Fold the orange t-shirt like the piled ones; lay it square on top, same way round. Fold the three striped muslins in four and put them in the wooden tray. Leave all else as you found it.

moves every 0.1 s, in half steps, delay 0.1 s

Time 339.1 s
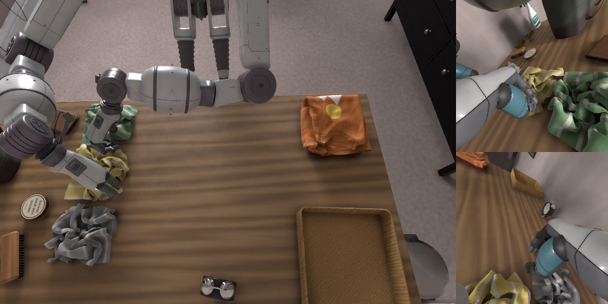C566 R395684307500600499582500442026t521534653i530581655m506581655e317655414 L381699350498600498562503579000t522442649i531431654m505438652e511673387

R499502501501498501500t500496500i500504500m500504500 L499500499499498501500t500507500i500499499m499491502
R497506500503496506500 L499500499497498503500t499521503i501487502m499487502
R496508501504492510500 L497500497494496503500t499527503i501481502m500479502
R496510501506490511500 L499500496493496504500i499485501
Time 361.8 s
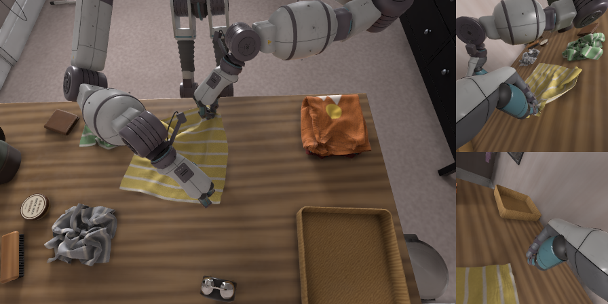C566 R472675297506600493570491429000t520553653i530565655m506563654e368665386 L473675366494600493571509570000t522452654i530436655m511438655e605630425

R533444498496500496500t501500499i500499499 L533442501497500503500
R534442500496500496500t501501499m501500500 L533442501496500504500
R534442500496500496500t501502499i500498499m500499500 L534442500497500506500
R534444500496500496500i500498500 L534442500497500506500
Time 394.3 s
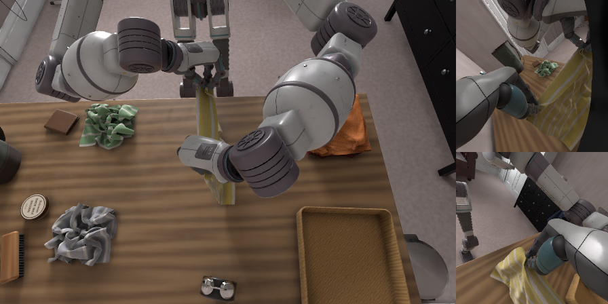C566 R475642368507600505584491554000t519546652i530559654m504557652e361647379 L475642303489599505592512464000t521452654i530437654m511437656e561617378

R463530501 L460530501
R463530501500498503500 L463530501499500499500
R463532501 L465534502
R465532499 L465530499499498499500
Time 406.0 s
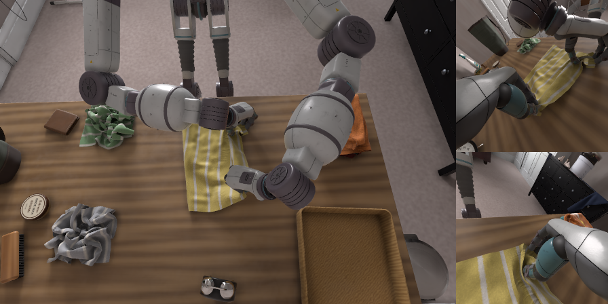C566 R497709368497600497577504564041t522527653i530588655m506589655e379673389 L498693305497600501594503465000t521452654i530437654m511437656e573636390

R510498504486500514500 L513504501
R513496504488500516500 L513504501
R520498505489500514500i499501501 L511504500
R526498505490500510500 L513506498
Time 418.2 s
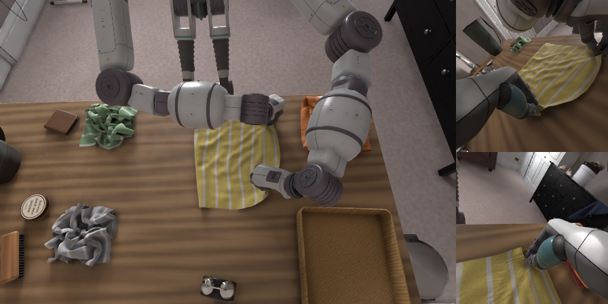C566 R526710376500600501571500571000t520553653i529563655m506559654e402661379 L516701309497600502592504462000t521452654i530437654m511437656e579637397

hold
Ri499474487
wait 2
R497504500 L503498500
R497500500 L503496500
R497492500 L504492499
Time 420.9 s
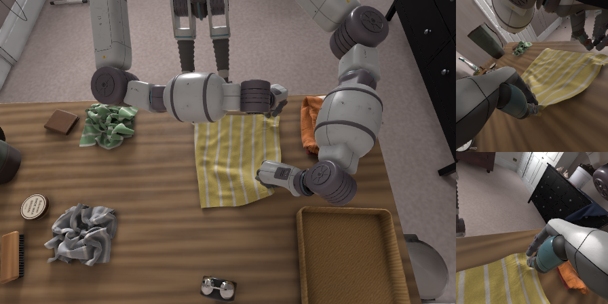C566 R526696376500600500572500569008t520544653i532573656m505572655e402656376 L520694309495600502592506462000t521452654i530437654m511437656e582634397

R500504500500516500500t501479499m501519499e483500500 L500506500
R500504500500520500500t501491499 L500508500500498500500
R500504500499522499500 L501508499
R500506503499522499500 L501506499
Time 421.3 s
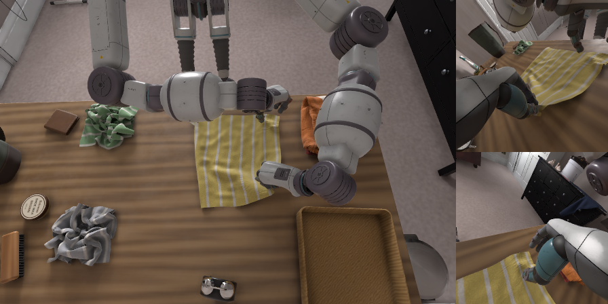C566 R526696376499600500580500560058t521518653i530598655m506597654e399657377 L520695309495600502593506463000t521452654i530437654m511437656e582634397

R500504503499520499500t501501500i500499499 L500506500500498500500
R500504500500520500500 L500506500
R500504500500522500500 L503508500500498500500
R500504500500522500500 L501506499499498499500
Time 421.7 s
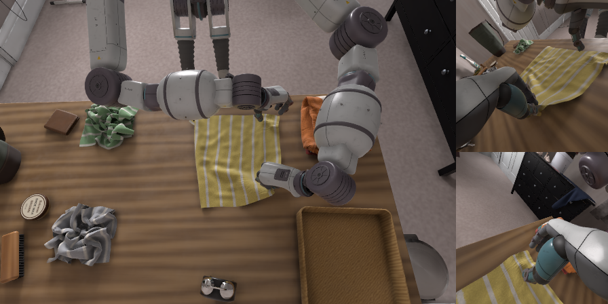C566 R526697376500600500588500547058t522519653i530597654m506597654e395658378 L520696308495600502593506464000t521452654i530437654m511437656e582635398

R500504500500522500500 L500508500
R500504500500522500500 L500506500500498500500
R499508501499522499500 L501508501
R499510504499520499500 L503506500500498500500
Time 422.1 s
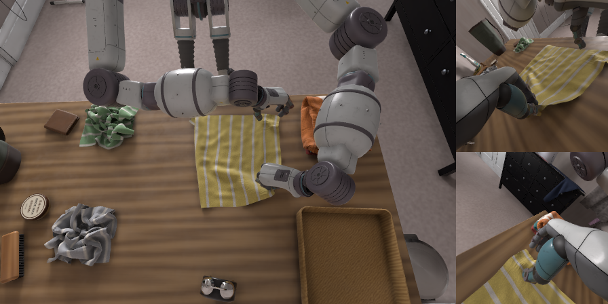C566 R526698376499600500594500533058t522519653i530597654m506597654e393660379 L521697308495600502594505466000t521452654i530437654m511437656e582636398

R497514506500520500500 L500508500500498500500
R499514507500520500500 L500508500
R499518504500522500500 L500508500500498500500
R499518504499522499500 L501506499
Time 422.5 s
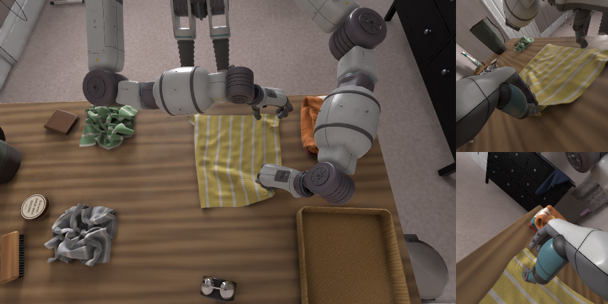C566 R525701377500600500598500519058t522519653i530597654m506597654e390663381 L521699308495600502594505467000t521452654i530437654m511437656e582636398

R497522506499520499500 L501506499500498500500
R497528506500518500500e487518513 L500508500500498500500
R497532506500514500500e490516513 L500506500
R499532504500510500500 L501504501
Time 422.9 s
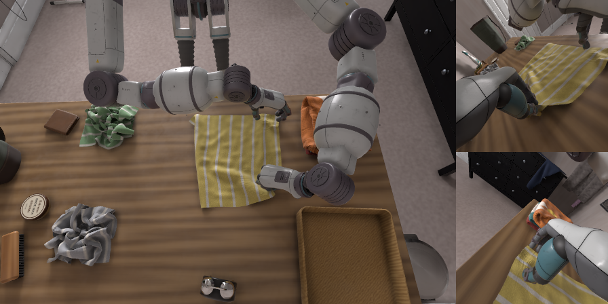C566 R525706378500600500600500506058t522519653i530597654m506597654e388667383 L521700308495600502595505468000t521452654i530437654m511437656e582637399

R500524503
R500512500 L500502500
hold
hold
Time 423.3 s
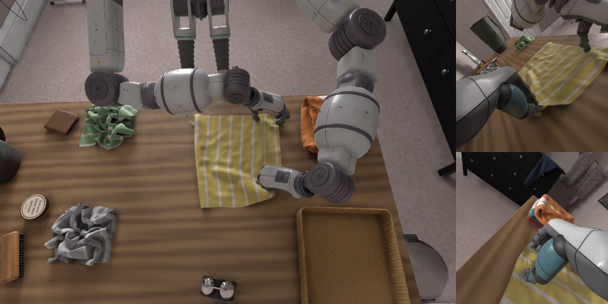C566 R525709378500600500600500503057t522519653i530597654m506597654e387669385 L521701308495600502595505468000t521452654i530437654m511437656e582637399

hold
R500502500
R500504500
R500508500
R499510499
Ri499501501 L500500500500498500500
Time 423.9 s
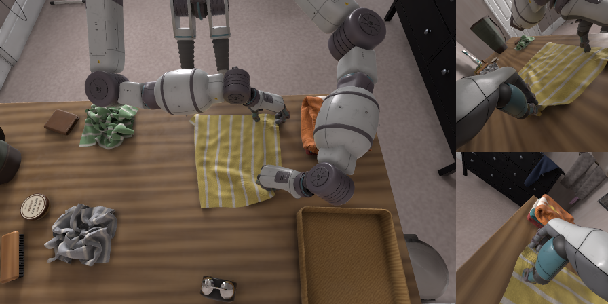C566 R525710378500600500600500503057t522519653i530596654m506596654e387670385 L521701308495600502595505468000t521452654i530437654m511437656e582637399

Rm500501501
Rt500500501m500501501
Ri500502500
hold
Rm500502500
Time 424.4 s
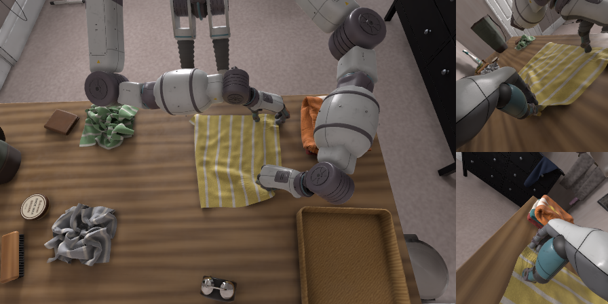C566 R525710378501600500600499503057t522519653i530597655m506597655e386670386 L521701308495600502595505469000t521452654i530437654m511437656e582637399

R500510500
Rt500501500i500499500m500499500
Rt500505500i500495500m500496500
R499508499m500495500
Rt500505500i500495500m500495500
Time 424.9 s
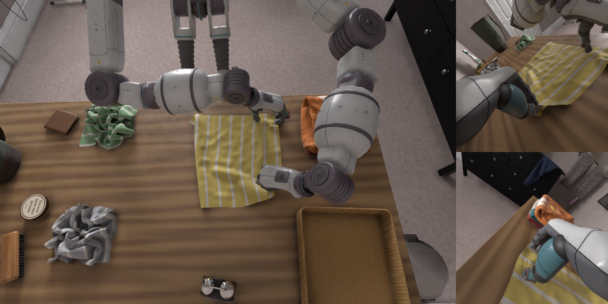C566 R525710378500600500600500503054t522521654i530595655m506595654e387670386 L521701308495600502595505469000t521452654i530437654m511437656e582637399

Rt500505500i500495500m500495500
Rt500505500i500495500m500496500
Ri500495500m500496500
Rt500505499i500495500m500496500
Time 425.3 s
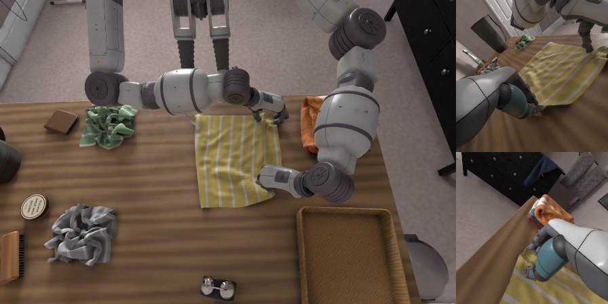C566 R525710378500600500600500503045t522524654i530591655m506589654e387670385 L521701308495600502595505469000t521452654i530437654m511437656e582637399

Rt500506499i500495500m500496500
Rt500505500i500495500m500496500
Ri500495500m500496500
Rt500503500i500494500m500496500
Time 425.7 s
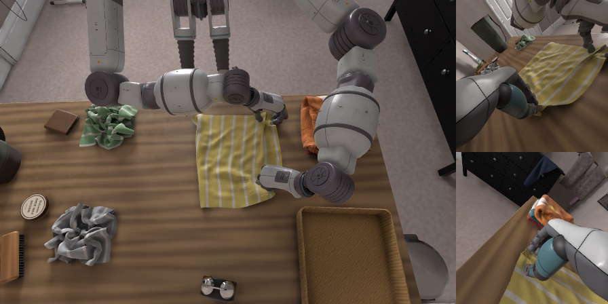C566 R525710378501600500600499503034t522530653i530586655m506584654e387670386 L521701308495600502595505469000t521452654i530437654m511437656e582637399

R499510501t500505500i500494500m500496500
Ri500494500m500496500
Rt500505500i500494500m500496500
Rt500505500i500494500m500496500
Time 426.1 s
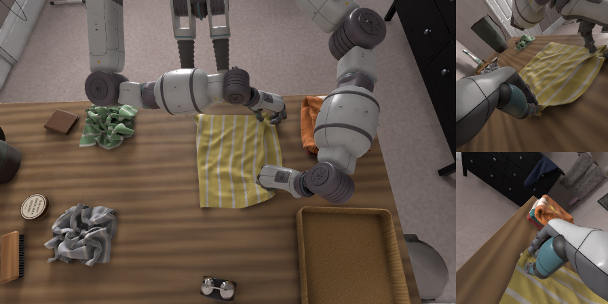C566 R525710378501600500600499503025t521534653i530580655m506579654e387670386 L521701308495600502595505469000t521452654i530437654m511437656e582637399

R499508499t500505500i500494500m500495500
Rt500505500i500493500m500495500
Rt500505500i500493500m500495500
R497510500t500505499i500493499m500495500
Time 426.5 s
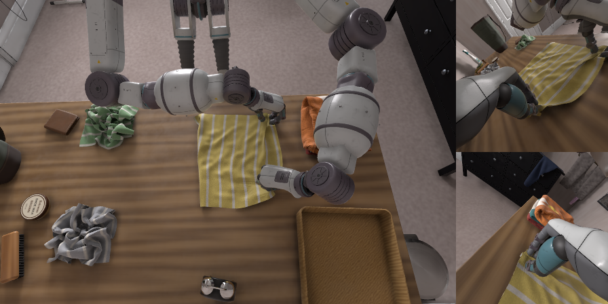C566 R525709378501600500600499503012t521540654i529572655m506573654e387670386 L521701308495600502595505469000t521452654i530437654m511437656e582637399

Rt500506499i500493499m500495500
Rt500506500i500494500m500495500
Ri500495500m500495500
Rt500505500i500499500m500495500
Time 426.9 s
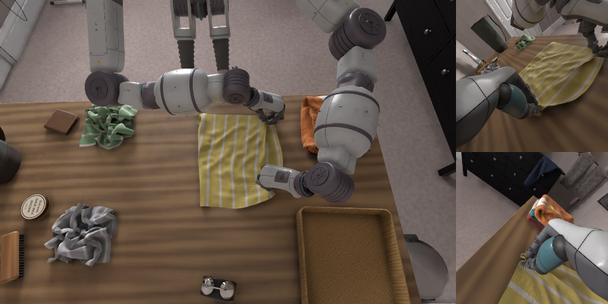C566 R525710378500600500600500503001t521545654i529565655m506567655e387670386 L521701308495600502595505469000t521452654i530437654m511437656e582637399

Rt500507499m500495500
R500508500t500507498i500494498m500498499
Rt502521492i499483494m500494496
Rt504534485i499475489m501490494
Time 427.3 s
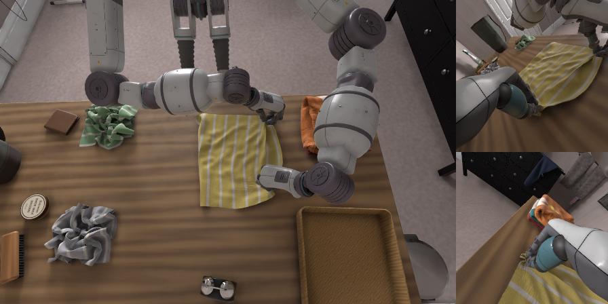C566 R525710378500600500600500503000t521547654i530565655m506563654e387670385 L521701308495600502595505469000t521452654i530437654m511437656e582637399

Rt505538482i499472487m501489494
R499508499
hold
R497510500
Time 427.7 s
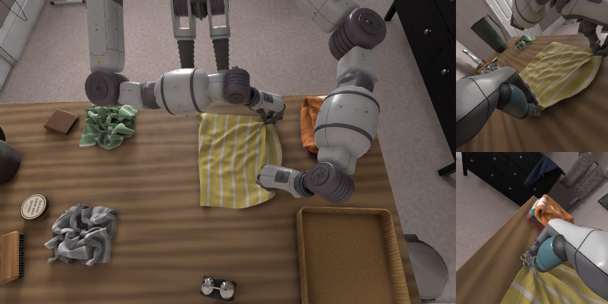C566 R525710378500600500600500503000t520549653i530562655m507561653e387670385 L521701308495600502595505469000t521452654i530437654m511437656e582637399

hold
hold
R499508499
hold
hold
hold
R497510500
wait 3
R500508500
hold
R499510499
hold
hold
R497508500
hold
hold
R500510500
hold
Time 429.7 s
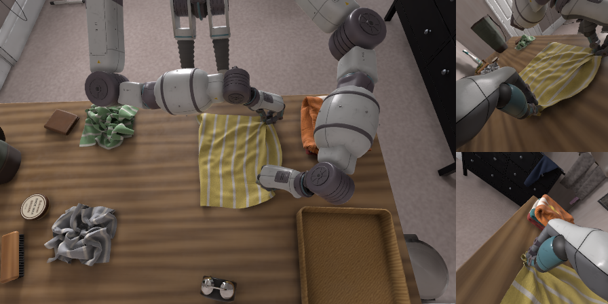C566 R525710378500600500600500503000t520549653i530562655m507561653e387670385 L521701308495600502595505469000t521452654i530437654m511437656e582637399

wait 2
R499506499
R499502499
R499498499
R500494500
R500488500
R500484500
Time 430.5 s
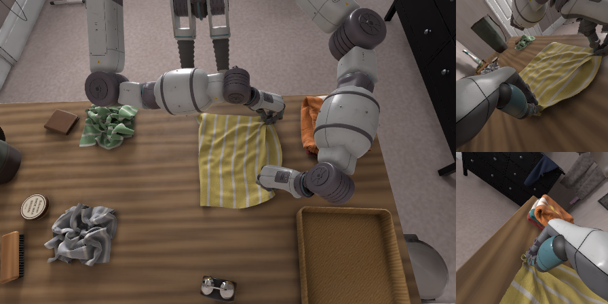C566 R525709378500600500600500503000t520551652i530561654m507560653e387669385 L521701308495600502595505469000t521452654i530437654m511437656e582637399

R500484500
R500484500
R500484500
R500482500
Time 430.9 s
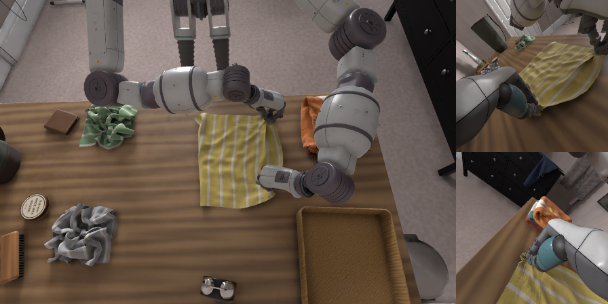C566 R525706378500600500600500503000t519552652i530561654m507560653e387668384 L521701308495600502595505469000t521452654i530437654m511437656e582637399

R500482500
R500482500
R500484500
R501484501
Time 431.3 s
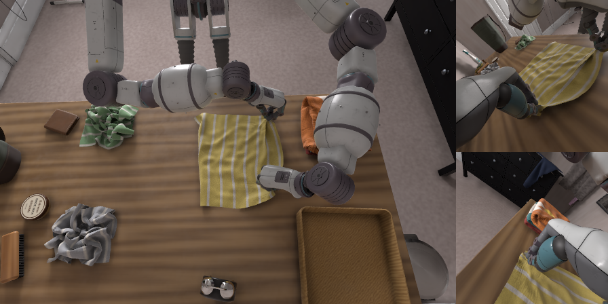C566 R525703378500600500600500503000t519552652i530561654m507560653e387667383 L521701308495600502595505469000t521452654i530437654m511437656e582637399

R500486500
R500486500
R500490500t504515495i499489495m500499499
R500492500i499492495
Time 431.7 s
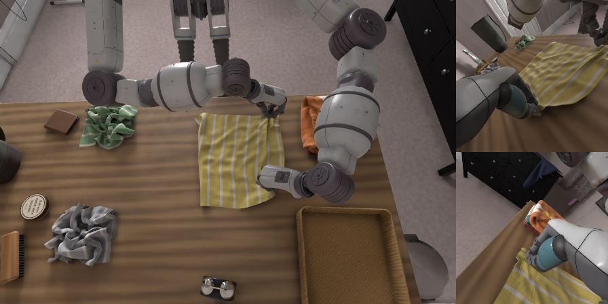C566 R525700378500600500600500503000t519552652i530561654m507560653e387666383 L521701308495600502595505469000t521452654i530437654m511437656e582637399

R500496500t504517494i499490495m500498499
Rt505526489i499483492m500494497
Rt504523489i500483492m500495497
Rt504515493i503488495m500497498
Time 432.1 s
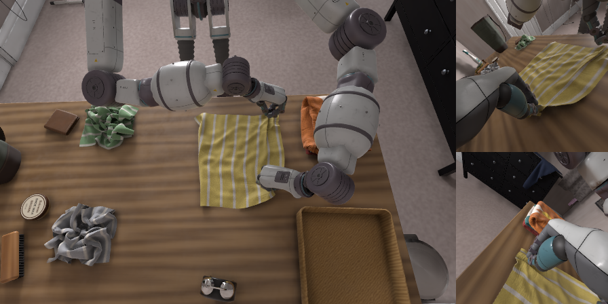C566 R525698378500600500600500503000t519553652i527564654m506561653e388665382 L521701308495600502595505469000t521452654i530437654m511437656e582637399

Rt504508496i504493497m499500500
R500502500t502503498i500498499m499503501
Rt500489500i500511501m499513502
R499506501t500472501i501522502m499525502
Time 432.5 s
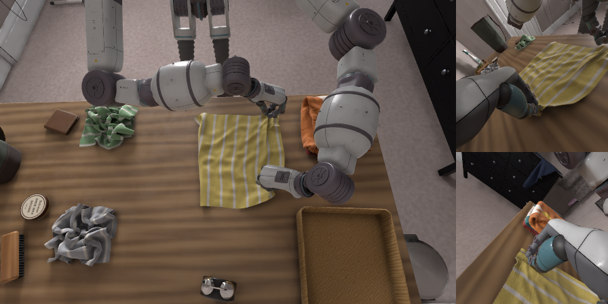C566 R525698378500600500600500503000t520553651i531563654m505562653e388665382 L521701308495600502595505469000t521452654i530437654m511437656e582637399

R499508501t500468502i502529502m500524501
R497510503t500479501i500521500m501518500
R499510501i499510499m501510500
R499512504t501499500i498503499m501504500
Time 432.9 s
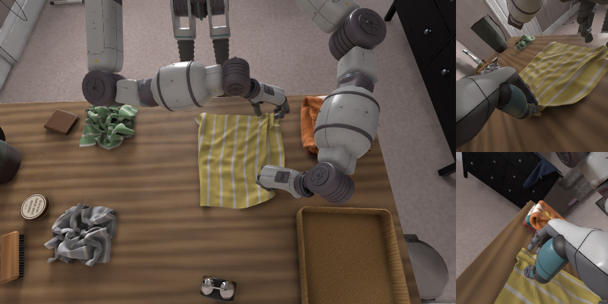C566 R525699379500600500600500503048t520523653i532592656m505590655e387666383 L521701308495600502595505469000t521452654i530437654m511437656e582637399

R500514503
R499514501i499500500
R499512501i500499500
R499512501
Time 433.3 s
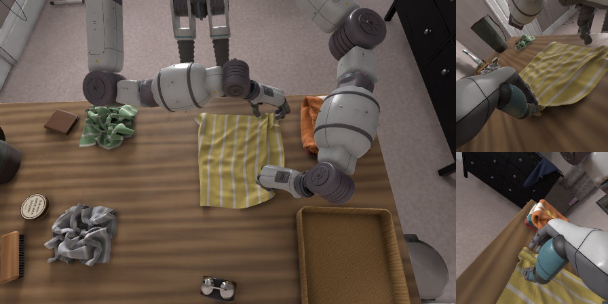C566 R524702379500600500600500503052t521521653i530595655m506594655e387667384 L521701308495600502595505469000t521452654i530437654m511437656e582637399

R499512501
R499514499t501501501
R499512499
R500512500i499499499
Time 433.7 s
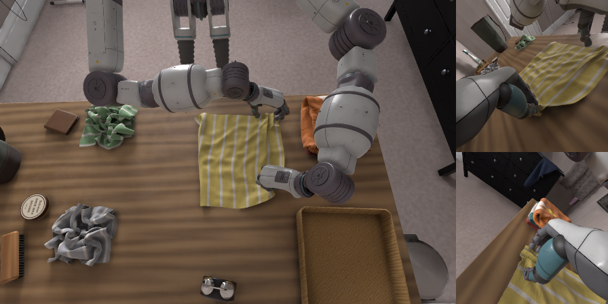C566 R524704379500600500600500503052t521522653i530594655m506594655e386668385 L521701308495600502595505469000t521452654i530437654m511437656e582637399

R500512500
R500514500
R500512500
R499512501
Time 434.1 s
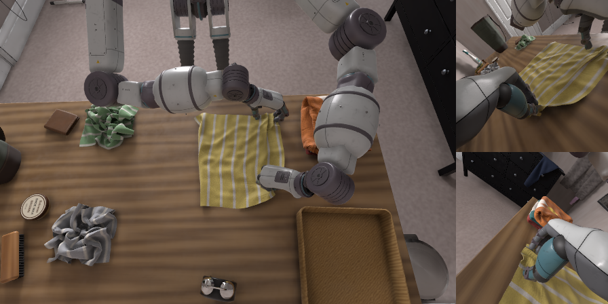C566 R524707379500600500600500503050t521522653i529593654m506594655e386669385 L521701308495600502595505469000t521452654i530437654m511437656e582637399

R499510501
R499510501
R500508500
hold
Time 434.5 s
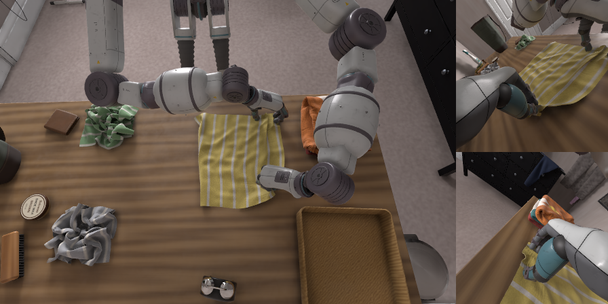C566 R524709379500600500600500503050t521522653i529593654m506594655e386670386 L521701308495600502595505469000t521452654i530437654m511437656e582637399

hold
hold
R500504500
hold
R500506500
hold
Ri501500501
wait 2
Rt500501499i500501500m500500499
R500506500500500500500
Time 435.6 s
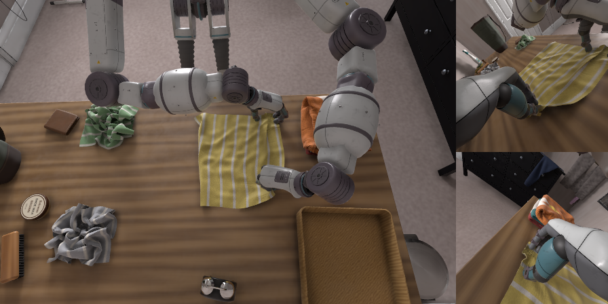C566 R524710379500600500600500503050t522522654i530592655m506593655e386671386 L521701308495600502595505469000t521452654i530437654m511437656e582637399

Rt500504500i500496500m500496500
hold
Rt500504501m500496501
Rt500507499i500495499m500498500
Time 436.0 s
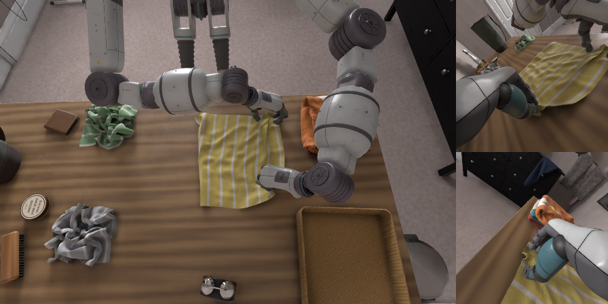C566 R524710379501600500600499503045t522525653i530590655m506590654e386671386 L521701308495600502595505469000t521452654i530437654m511437656e582637399

Rt501520496i500487497m500494498
Rt502527493i500482496m500491497
Rt501516497i500489498m500494499
Rt499485504i500512503m500505502
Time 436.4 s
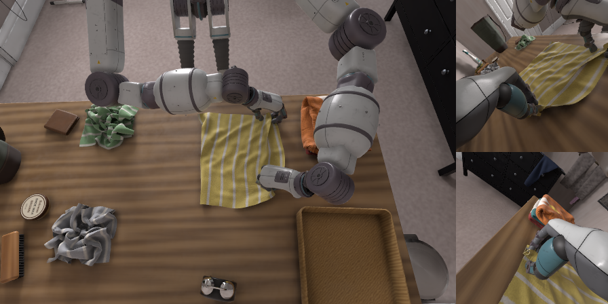C566 R524710379500600500600500503017t522543650i530577652m506584653e386671386 L521701308495600502595505469000t521452654i530437654m511437656e582637399

Rt498479505i500519504m500509503
Ri500519503m500509503
Rt500491501i500512501m500505501
Rt500495500
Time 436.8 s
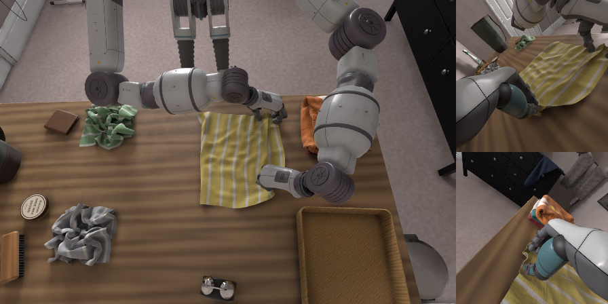C566 R524710379501600500600499503038t521530653i530589655m506589655e386671386 L521700308495600502595505469000t521452654i530437654m511437656e582637399

hold
Ri500502500m500501500
Ri499500500
Ri500499500m500499500
Rt501500500i500498500
R500504500i500497500
Ri500496500m500499500
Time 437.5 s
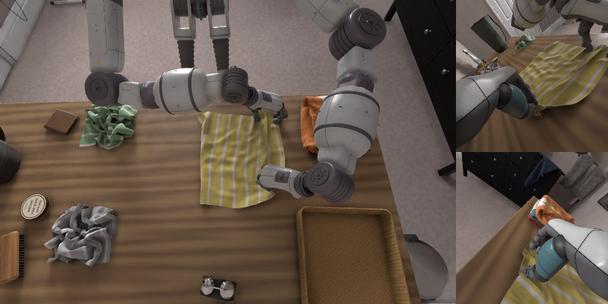C566 R524710379501600500600499503045t521526653i530593655m506590655e386671386 L521701308495600502595505469000t521452654i530437654m511437656e582637399

Rt501501500i500496500
R500506500i500496500m500499500
Rt500502500
Ri500497500m500499500
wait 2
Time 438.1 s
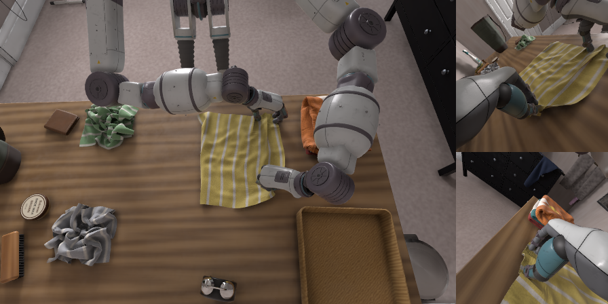C566 R524710379501600500600499503041t522527653i529588655m506588655e386671387 L521701308495600502595505469000t521452654i530437654m511437656e582637399

hold
R499504499i501498500
Rt500501501
R499506499
hold
Rt499501500
R500506500
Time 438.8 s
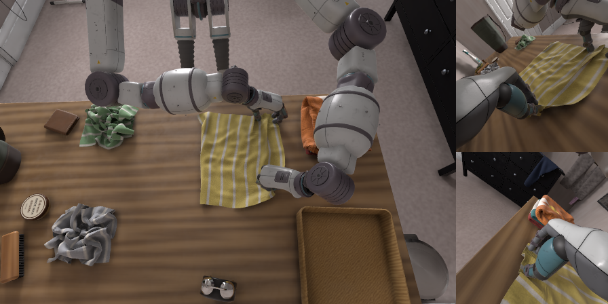C566 R524709379500600500600500503039t522528654i530587655m506588655e386671386 L521701308495600502595505469000t521452654i530437654m511437656e582637399

Ri500500499
R500504500t499500499i499501499
hold
R500504500
R500506500t500499500i500501501
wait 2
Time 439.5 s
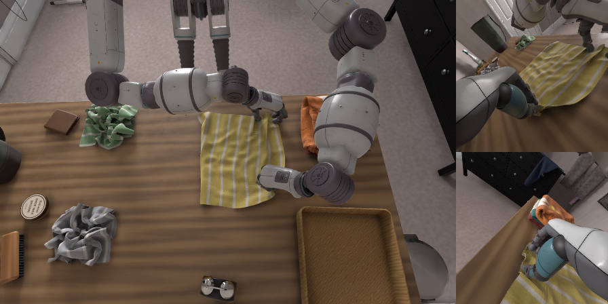C566 R524710379500600500600500503039t521528653i530587654m506588654e386671386 L521701308495600502595505469000t521452654i530437654m511437656e582637399

hold
hold
Ri501502500
Rm500501500
hold
R500504500t500499500
Ri500502501
hold
R500506500
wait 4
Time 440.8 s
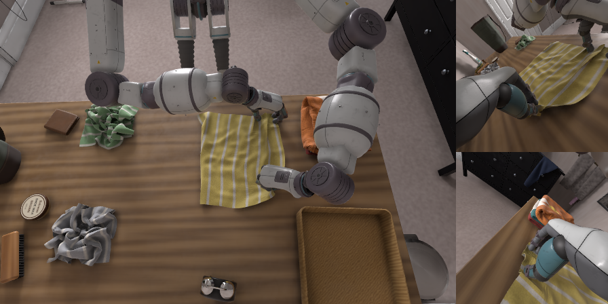C566 R524710379501600500600499503040t521528653i530588655m506589654e386671387 L521701308495600502595505469000t521452654i530437654m511437656e582637399

R500504500i499503500
hold
R500506500
hold
Rt501500501
Rm500499500
Ri501502501
hold
Rt501499500i501500500
hold
R499504501
hold
R500506500
hold
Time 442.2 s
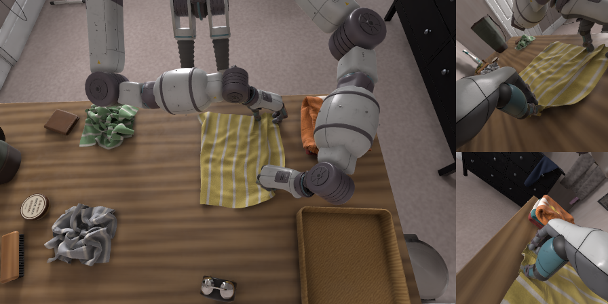C566 R524710379500600500600500503041t522528654i530589655m506588654e386671386 L521701308495600502595505469000t521452654i530437654m511437656e582637399

Ri500499500
hold
Ri499499500
Rt500500499
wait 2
R499506499500500500500
R499506499500500497500
Rm500501500
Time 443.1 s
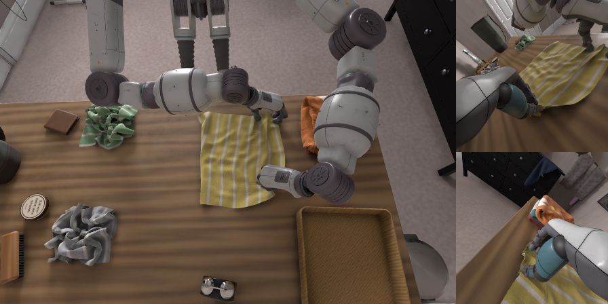C566 R524710379501600500600499503040t522527653i529588655m506588654e386671387 L521701308495600502595505469000t521452654i530437654m511437656e582637399

Rt500500501
hold
R500504500i501499500
Rt499500501
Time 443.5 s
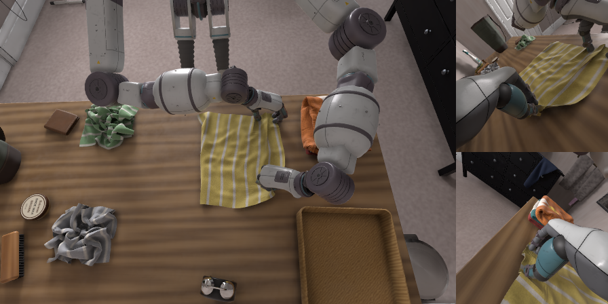C566 R524710379502600500600498503040t522528653i529588655m506589654e385671387 L521701308495600502595505469000t521452654i530437654m511437656e582637399

hold
R499506499
Rt499499500i500501500
R499504499
hold
Rt500498500
hold
R501506499t499497500
hold
R500504500
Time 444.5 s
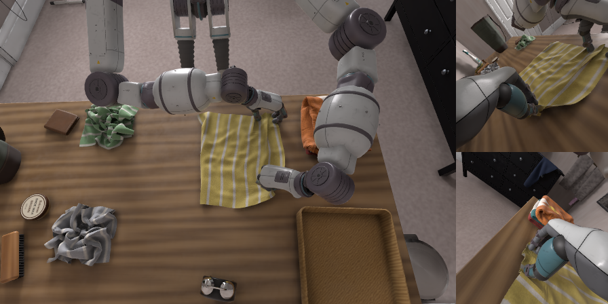C566 R524710379502600500600498503039t522529653i530588655m506589654e385671387 L521701308495600502595505469000t521452654i530437654m511437656e582637399

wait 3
R499502499t500497500
R499498499
R499494499
R501488499
